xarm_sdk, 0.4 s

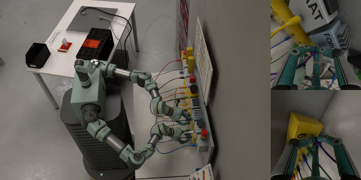R 649 -217 875, 77 6 -64, -64 7 -76, 9, tips 0 -10 143, 12 6 144, -13 6 144. L 648 -177 1039, 76 -1 -65, 65 0 76, 8, tips 0 9 144, 12 -6 144, -13 -6 144. Base. Camera 447 -1100 2553, -7 62 -78, 99 -2 -11
right.set_servo_cartesian([648.7, -217.5, 874.5, -129.9, 5.2, -89.7])
right.set_gripper_position(52)
right.move_thumb(0.0, -9.6, 143.5)
right.move_index(12.3, 5.6, 143.9)
right.move_middle(-12.8, 5.6, 143.6)
left.set_servo_cartesian([648.4, -177.3, 1039.0, 130.9, 0.1, 89.5])
left.set_gripper_position(50)
left.move_thumb(0.0, 8.9, 143.7)
left.move_index(12.3, -5.8, 144.1)
left.move_middle(-12.7, -5.8, 144.3)
base.move(0.0, 0.0, 0.0)

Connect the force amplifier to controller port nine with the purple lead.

right.set_servo_cartesian([647.8, -218.2, 873.3, -129.0, 5.2, -90.1])
right.set_gripper_position(91)
right.move_thumb(0.0, -13.8, 143.6)
right.move_index(15.0, 6.7, 144.2)
right.move_middle(-15.3, 6.7, 143.9)
left.set_servo_cartesian([647.6, -178.2, 1037.4, 129.5, 0.0, 89.6])
left.set_gripper_position(96)
left.move_thumb(0.0, 12.8, 143.6)
left.move_index(14.8, -7.4, 144.4)
left.move_middle(-16.5, -8.2, 144.0)
base.move(0.2, 0.0, 0.0)
